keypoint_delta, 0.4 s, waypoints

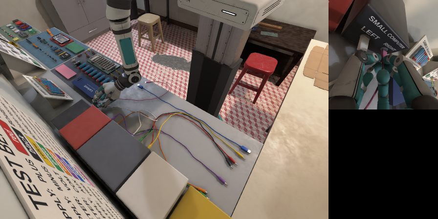R -382 627 522, -83 45 -33, -40 -5 92, 18, tips 0 -21 147, 12 -5 147, 5 8 147, 12 -17 93, -9 -2 147. Base. Camera 669, -2 80 60, 100 3 0

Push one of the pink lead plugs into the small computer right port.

R495497497500501502504503494t500500500i498501500m499490495r500500500l503500499 B500500500
